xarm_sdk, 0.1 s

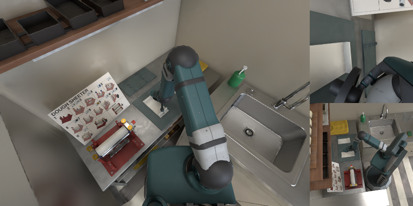R 589 146 97, 49 -38 -78, 48 87 -12, 14, tips 16 27 124, 16 65 125, 6 45 63. Base. Camera 9 174 917, 53 1 -85, 1 -100 0
arm.set_servo_cartesian([589.1, 146.4, 96.8, -171.5, 37.8, 156.1])
arm.set_gripper_position(121)
arm.move_thumb(15.6, 26.8, 123.7)
arm.move_index(15.9, 65.4, 124.9)
arm.move_middle(6.2, 45.3, 62.5)
base.move(0.0, 0.0, 0.0)

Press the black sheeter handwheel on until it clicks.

arm.set_servo_cartesian([564.4, 175.9, 95.6, -165.2, 23.8, 155.5])
arm.set_gripper_position(0)
arm.move_thumb(17.2, 44.7, 118.1)
arm.move_index(18.4, 48.0, 119.3)
arm.move_middle(6.2, 45.6, 62.6)
base.move(0.2, 0.0, 0.0)
